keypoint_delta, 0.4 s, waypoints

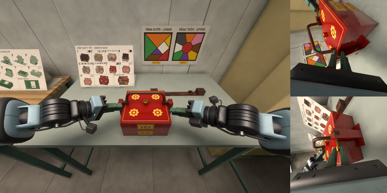R 126 329 274, -70 47 53, 56 83 1, 12. L -122 330 300, 70 48 54, -56 83 0, 12. Base. Head 0 41. Camera 453, 0 66 75, 100 0 0

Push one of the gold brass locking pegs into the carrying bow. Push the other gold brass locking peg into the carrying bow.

R500501510507509501493488501 L501500499505490502491510502 B501500500
